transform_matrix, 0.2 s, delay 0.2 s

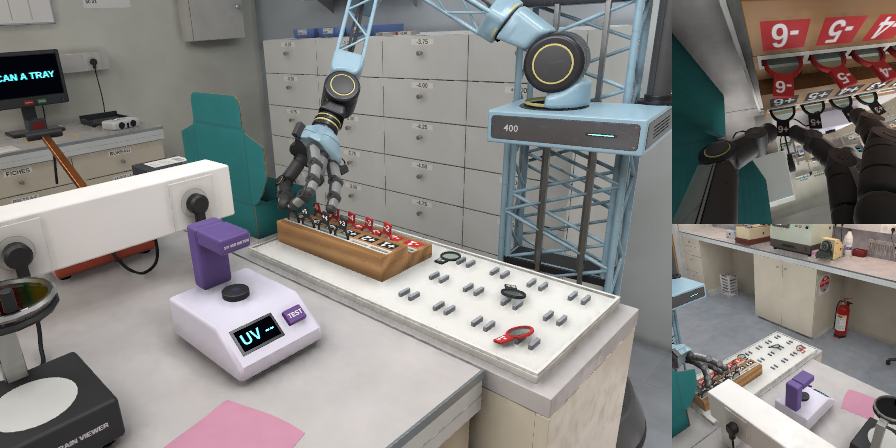R 705 -287 100, 75 12 -65, 7 96 26, 13, tips 0 -21 175, 30 94 176, 0 16 178, -30 94 176. Camera 1427 468 430, -70 -62 -35, -65 76 -5
matrix: -0.659 0.069 0.749 0.705 0.237 0.964 0.120 -0.287 -0.714 0.256 -0.652 0.100; gripper: 0.013; thumb: 0.000 -0.021 0.175; index: 0.030 0.094 0.176; middle: 0.000 0.016 0.178; ring: -0.030 0.094 0.176

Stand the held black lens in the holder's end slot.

matrix: -0.660 0.069 0.749 0.705 0.237 0.964 0.120 -0.287 -0.713 0.257 -0.652 0.099; gripper: 0.017; thumb: 0.000 -0.023 0.175; middle: 0.000 0.018 0.178
